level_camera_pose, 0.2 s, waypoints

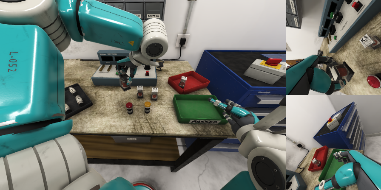R 197 180 163, -32 14 94, 89 39 24, 63, tips 10 -8 81, 14 69 82, 3 70 83, -8 70 80, -19 69 68. L -62 192 273, -34 91 -23, 56 0 -83, 31, tips 10 -11 82, 16 -51 83, 4 -52 82, -7 -27 38, -14 -27 34. Camera 1226, 0 69 72, 100 0 0
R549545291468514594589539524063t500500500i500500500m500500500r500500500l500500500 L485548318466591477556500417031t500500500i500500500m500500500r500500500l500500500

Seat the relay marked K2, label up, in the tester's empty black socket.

L484552323461591487533500405016t501486497i499508499m500507498l501500500
